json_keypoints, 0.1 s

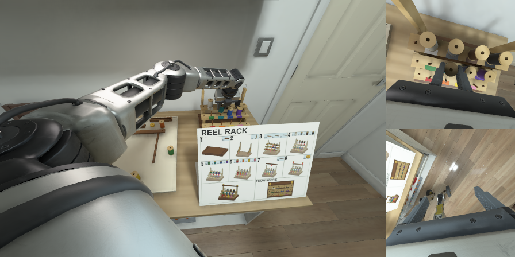R 386 -314 264, 0 0 -100, 0 -100 0, 110. L 663 317 154, 30 30 -91, 70 -71 0, 28. Base. Head 40 43. Camera 103 53 549, 56 47 -68, 64 -77 0
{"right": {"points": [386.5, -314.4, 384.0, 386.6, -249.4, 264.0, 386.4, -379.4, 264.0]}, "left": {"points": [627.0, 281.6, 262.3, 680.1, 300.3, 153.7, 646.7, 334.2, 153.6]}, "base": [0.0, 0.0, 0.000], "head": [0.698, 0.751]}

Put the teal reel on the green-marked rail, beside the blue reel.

{"right": {"points": [386.6, -314.4, 383.9, 386.7, -249.4, 263.9, 386.5, -379.4, 263.9]}, "left": {"points": [626.7, 281.8, 244.7, 670.2, 310.3, 136.1, 656.0, 324.7, 136.1]}}
